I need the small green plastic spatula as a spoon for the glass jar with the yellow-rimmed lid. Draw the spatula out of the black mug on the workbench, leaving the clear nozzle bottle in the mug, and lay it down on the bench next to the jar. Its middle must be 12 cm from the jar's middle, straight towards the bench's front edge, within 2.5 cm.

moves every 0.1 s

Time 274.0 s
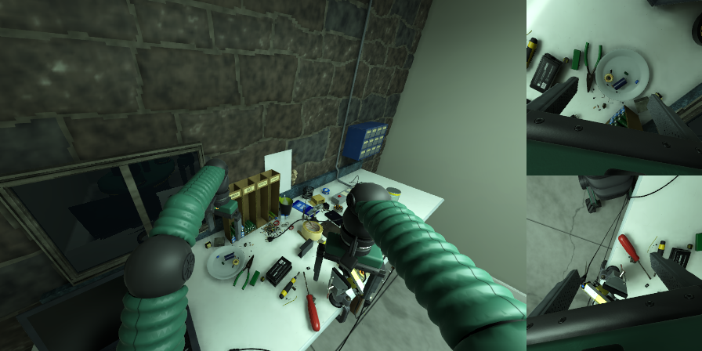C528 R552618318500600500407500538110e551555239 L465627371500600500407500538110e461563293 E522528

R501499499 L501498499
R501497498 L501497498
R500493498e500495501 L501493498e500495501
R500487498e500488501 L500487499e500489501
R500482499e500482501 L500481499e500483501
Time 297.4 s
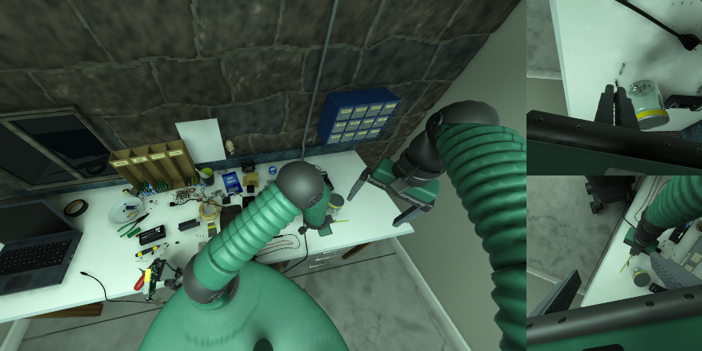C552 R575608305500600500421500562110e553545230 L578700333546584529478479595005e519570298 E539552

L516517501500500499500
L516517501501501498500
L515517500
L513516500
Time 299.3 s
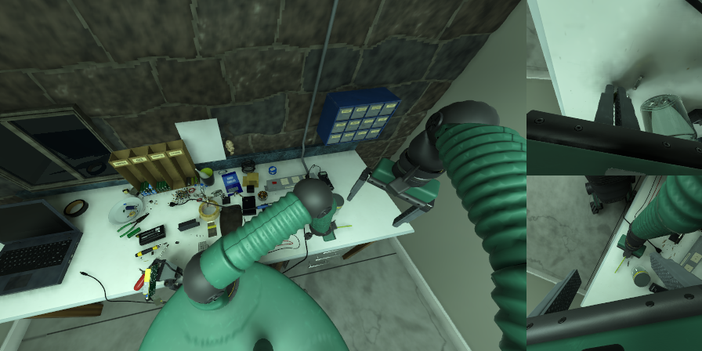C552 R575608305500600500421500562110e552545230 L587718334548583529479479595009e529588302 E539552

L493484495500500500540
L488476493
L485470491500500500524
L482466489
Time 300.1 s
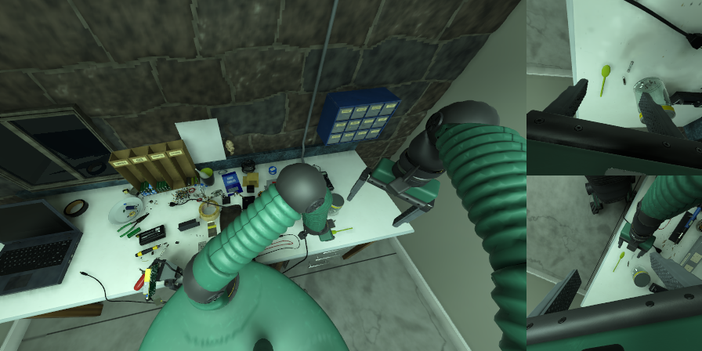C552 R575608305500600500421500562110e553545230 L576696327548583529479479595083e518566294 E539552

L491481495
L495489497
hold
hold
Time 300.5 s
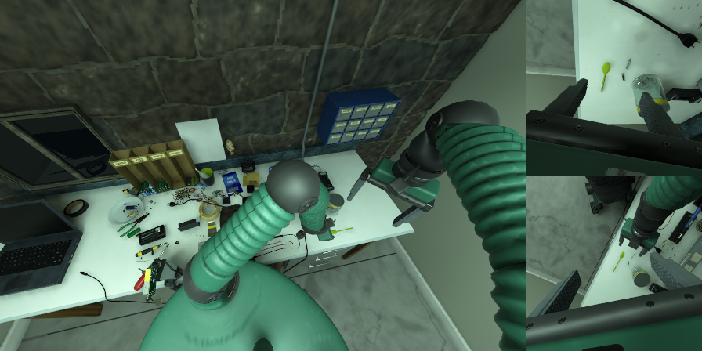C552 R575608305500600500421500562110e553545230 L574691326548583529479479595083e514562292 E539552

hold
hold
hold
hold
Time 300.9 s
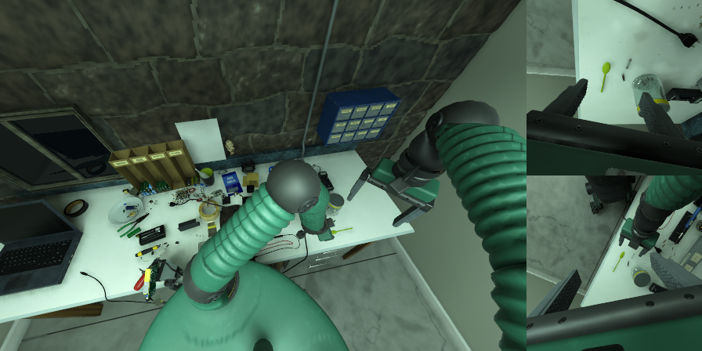C552 R575608305500600500421500562110e553545230 L574691326548583529479479595083e514562292 E539552

hold
hold
hold
hold
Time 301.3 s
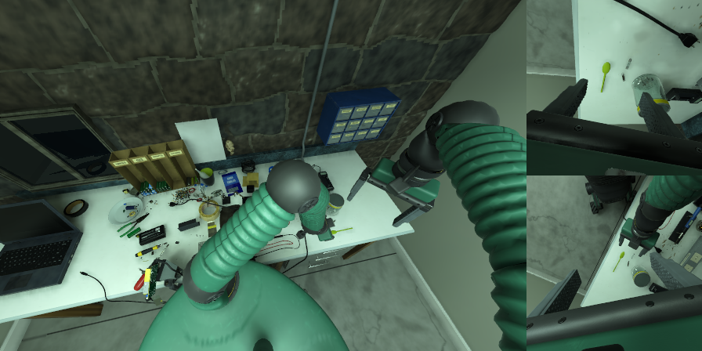C552 R575608305500600500421500562110e553545230 L574691326548583529479479595083e514562292 E539552

done
